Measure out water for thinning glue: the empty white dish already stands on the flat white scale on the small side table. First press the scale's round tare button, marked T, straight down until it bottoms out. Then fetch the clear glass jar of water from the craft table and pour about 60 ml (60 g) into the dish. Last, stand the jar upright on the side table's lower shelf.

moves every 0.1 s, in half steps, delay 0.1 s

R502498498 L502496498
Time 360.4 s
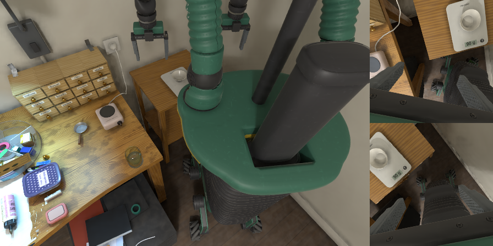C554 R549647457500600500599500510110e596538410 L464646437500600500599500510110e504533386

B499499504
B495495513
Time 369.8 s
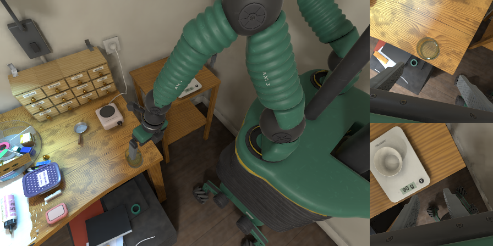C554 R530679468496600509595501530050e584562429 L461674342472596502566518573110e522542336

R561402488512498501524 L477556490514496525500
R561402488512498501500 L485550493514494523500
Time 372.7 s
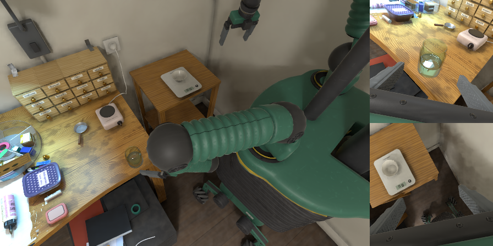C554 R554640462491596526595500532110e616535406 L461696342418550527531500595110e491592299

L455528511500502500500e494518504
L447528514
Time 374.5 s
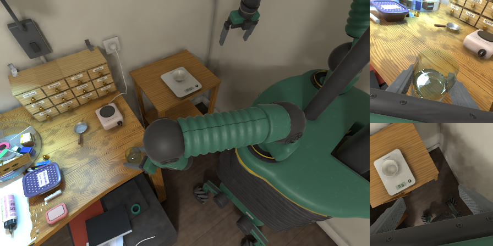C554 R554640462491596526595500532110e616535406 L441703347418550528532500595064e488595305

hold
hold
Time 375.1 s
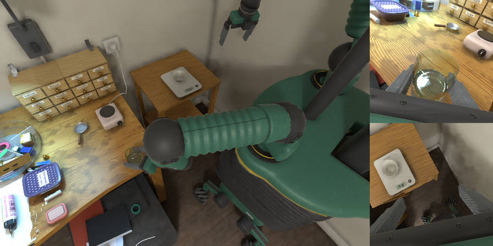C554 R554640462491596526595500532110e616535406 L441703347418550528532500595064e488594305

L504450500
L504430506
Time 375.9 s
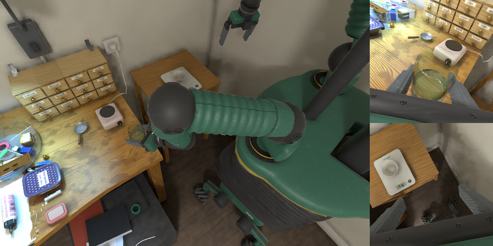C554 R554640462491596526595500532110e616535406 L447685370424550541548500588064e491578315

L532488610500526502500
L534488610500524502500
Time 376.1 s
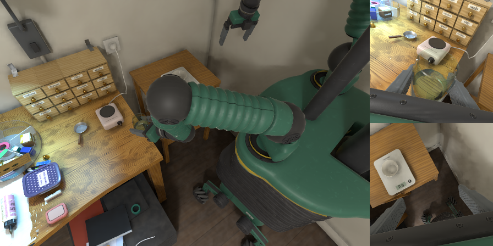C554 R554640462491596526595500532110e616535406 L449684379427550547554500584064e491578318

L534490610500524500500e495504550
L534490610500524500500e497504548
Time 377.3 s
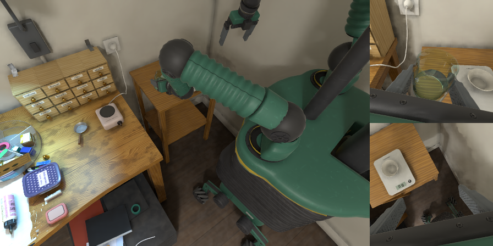C554 R554640462491596526595500532110e616535405 L467685449453548574588518544064e493584357

L529506598489522517500
L527506598489522519500
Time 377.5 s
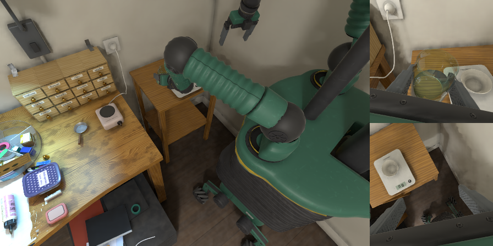C554 R554639462491596526595500532110e616535405 L470687463458549576590526533064e498588368

L527510596489524519500
L524510591489524521500
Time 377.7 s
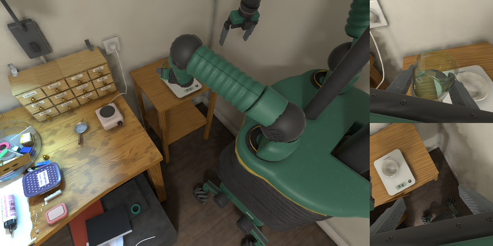C554 R554640462491596526595500532110e616535405 L473688471460549578591532526064e500589371

L519512575488522523500
L512516557486522525500
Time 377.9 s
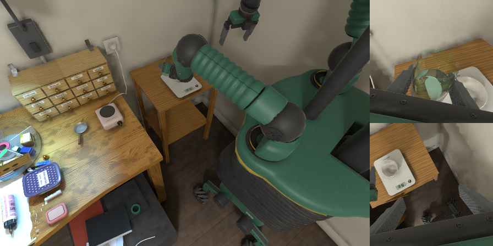C554 R554640462491596526595500532110e616535405 L475691482464549579590542515064e506595380

L502518534486520529500
L497518514488520531500
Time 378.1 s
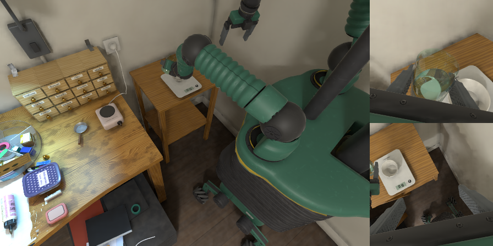C554 R554640462491596526595500532110e616535405 L476693487465550579586551505064e509597384

L494516502488518531500
L492514501488518529500
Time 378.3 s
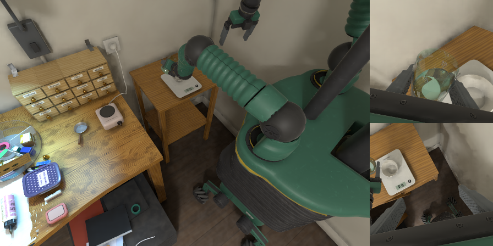C554 R554640462491596526595500532110e616535405 L475695488466550580579561496064e510599386

L494508502488516527500
L496504500490514525500
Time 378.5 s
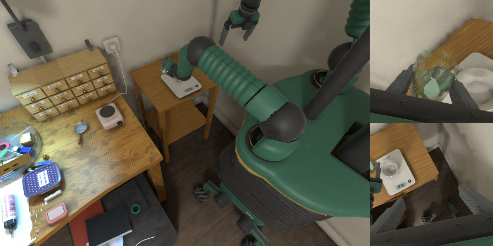C554 R554640462491596526595500532110e616535405 L475697488466550580574566490064e511600387

L498500500493510519500
L500498500495506512500
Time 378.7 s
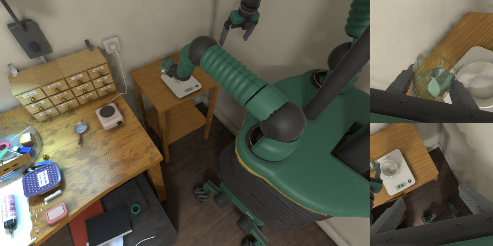C554 R554640462491596526595500532110e616535405 L474698488466550580567573484064e513601389

hold
L500494498
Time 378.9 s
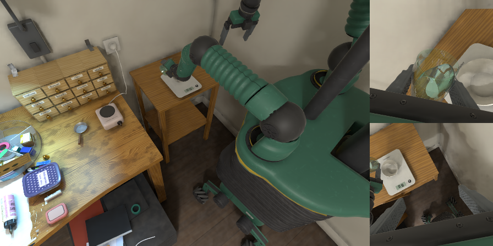C554 R554640462491596526595500532110e616535405 L474698489465550579565574482064e514601389

hold
hold
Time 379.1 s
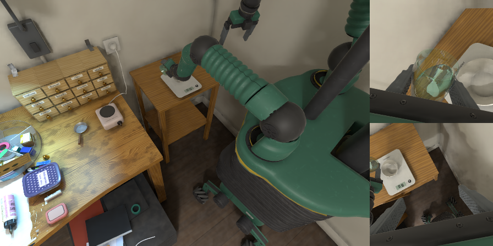C554 R554640462491596526595500532110e616535405 L474698489465550579565574482064e514601389

hold
hold
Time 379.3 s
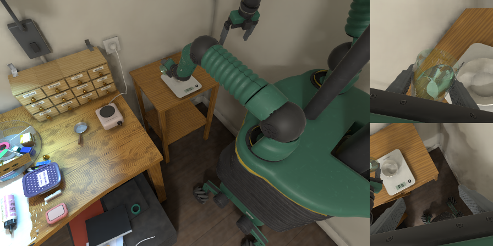C554 R554640462491596526595500532110e616535405 L474698488465550579565574482064e514601389

hold
L500494496
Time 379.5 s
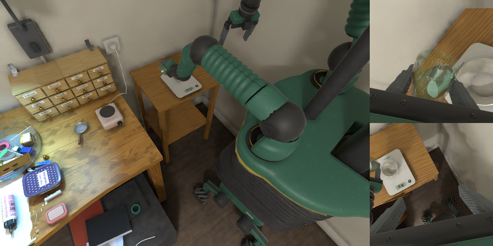C554 R554640462491596526595500532110e616535405 L474698488465550579565574482064e514601389

hold
hold
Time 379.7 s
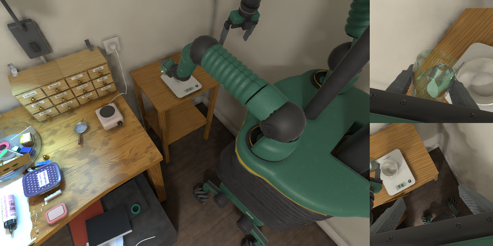C554 R554640462491596526595500532110e616535405 L474698488465550579565574482064e514601389

hold
hold
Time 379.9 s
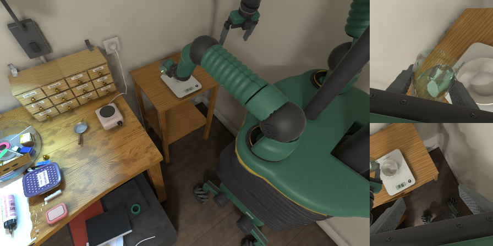C554 R554640462491596526595500532110e616535405 L474698488465550579565574482064e514601389

hold
hold
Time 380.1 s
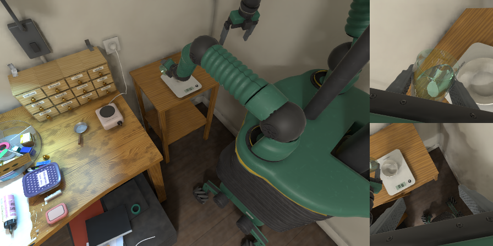C554 R554640462491596526595500532110e616535405 L474698488465550579565574482064e514601389

L502500500495508510500
L502504502492514523500
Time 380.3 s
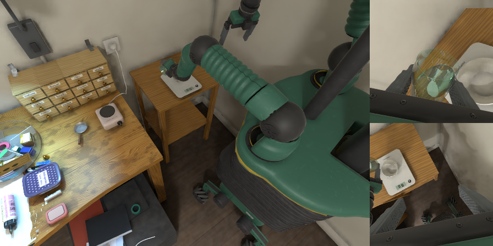C554 R554640462491596526595500532110e616535405 L474698488465550579562576479064e514601389

L502502504490516527500e509514509
L502496506488516527500
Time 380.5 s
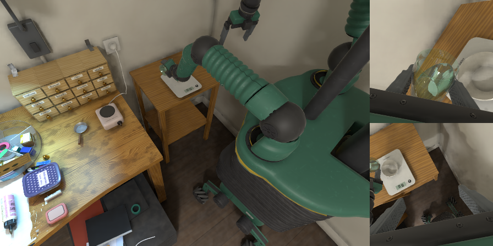C554 R554640462491596526595500532110e616535405 L474699489465550580553580473064e515602390

L502492504488516527500
L502490504490516527500
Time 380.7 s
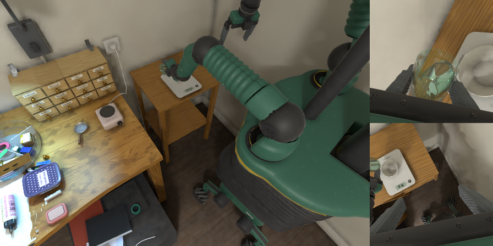C554 R554640462491596526595500532110e616535405 L474699490465550579543584466064e517602392

L502490504490516527500
L504490506490516525500
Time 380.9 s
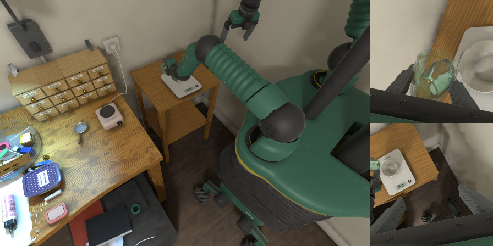C554 R554640462491596526595500532110e616535405 L474698490465550580532586460064e519602393

L502492504491510519500
L504496502495506510500
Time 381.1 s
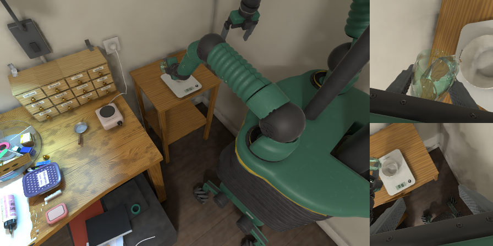C554 R554640462491596526595500532110e616535405 L474698491466550580525587457064e520602393

L502496500498504506500
L502496498498504506500
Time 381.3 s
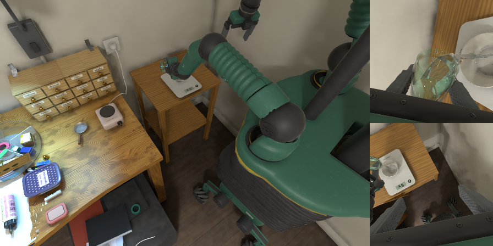C554 R554640462491596526595500532110e616535405 L474698491465550580521587455064e521602394

L502496498498504506500
L504498500496504506500
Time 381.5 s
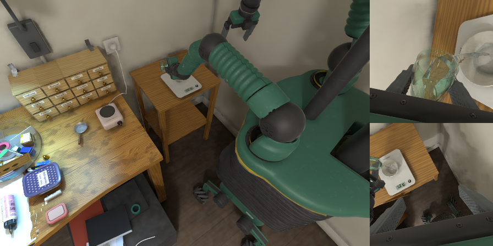C554 R554640462491596526595500532110e616535405 L474698491465550580518587454064e522602395

L504498500496504506500
L502496500498504506500
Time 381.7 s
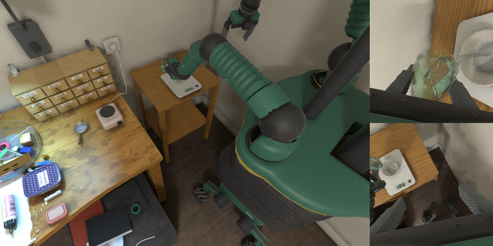C554 R554640462491596526595500532110e616535405 L475698492466550579516586452064e522602395

L502496500498504506500
L502496500497504508500
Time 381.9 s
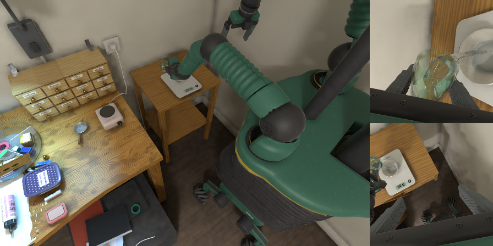C554 R554640462491596526595500532110e616535405 L475698492466550580514587452064e522602395

L502496498497504508500
L504496500498504506500
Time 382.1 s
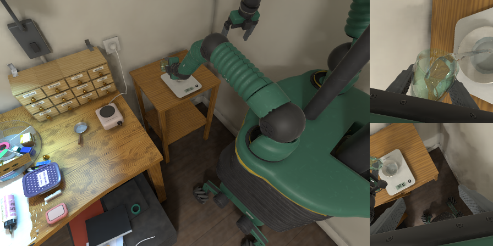C554 R554640462491596526595500532110e616535405 L475698492465550580510586450064e523603396

L504496500498504506500
L502496500497504508500
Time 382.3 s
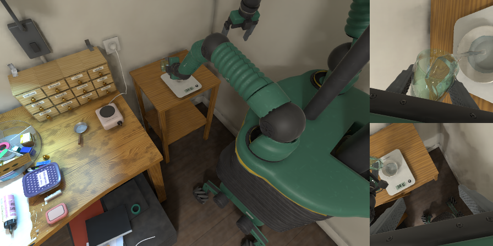C554 R554640462491596526595500532110e616535405 L475698492466550580507586449064e524603396

L502496500497504508500
L504496500497504508500
